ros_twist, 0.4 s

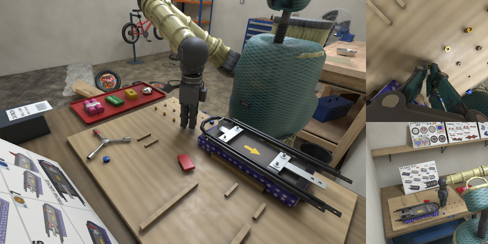R 600 29 45, -1 0 -100, -82 -57 1, 9. Camera 978 428 415, -55 -62 -56, -77 64 5

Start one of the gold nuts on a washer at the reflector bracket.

twist: {linear: {x: -0.004, y: 0.019, z: 0.143}, angular: {x: 0.00, y: 0.00, z: 0.35}}
gripper: {position: 0.007}
